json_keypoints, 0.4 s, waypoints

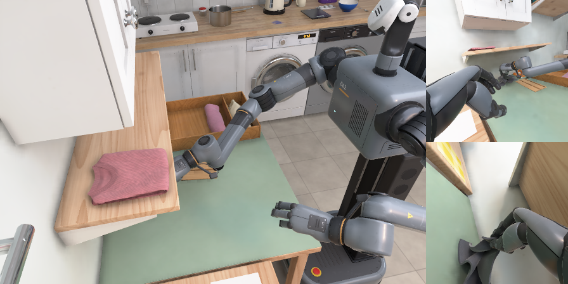R 803 28 938, 68 -15 -72, 62 64 45, 0, tips 16 36 125, 24 51 125, 6 50 126, -14 43 56. L 450 279 1021, 18 -64 -74, -88 24 -42, 38, tips 17 -19 124, 26 -74 125, 6 -74 124, -13 -40 67. Base. Camera 714 732 1699, -12 -76 -64, -98 19 -5
{"right": {"points": [722.1, 45.5, 1024.5, 797.2, 21.5, 933.5, 809.7, 34.3, 942.6], "thumb": [16.4, 36.2, 124.6], "index": [23.8, 51.1, 125.1], "middle": [5.6, 49.6, 125.9], "ring": [-13.5, 42.6, 56.5]}, "left": {"points": [428.4, 356.5, 1110.4, 424.8, 286.1, 1009.1, 475.8, 272.2, 1033.6], "thumb": [16.7, -19.1, 123.7], "index": [26.0, -73.8, 124.6], "middle": [5.6, -73.9, 124.5], "ring": [-13.1, -40.1, 67.2]}, "base": [0.0, 0.0, 0.000]}

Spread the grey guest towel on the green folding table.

{"right": {"points": [692.4, 75.5, 1072.0, 760.2, 59.2, 973.9, 773.5, 70.9, 983.2], "thumb": [18.9, 60.0, 116.0], "index": [22.9, 38.6, 120.6], "middle": [5.6, 37.7, 119.3], "ring": [-13.4, 42.3, 56.7]}, "left": {"points": [428.3, 356.9, 1110.3, 424.5, 286.5, 1008.9, 476.0, 272.5, 1033.6], "thumb": [16.8, -18.5, 123.7], "index": [26.1, -73.7, 124.6], "middle": [5.6, -73.8, 124.5], "ring": [-13.1, -40.6, 66.9]}}
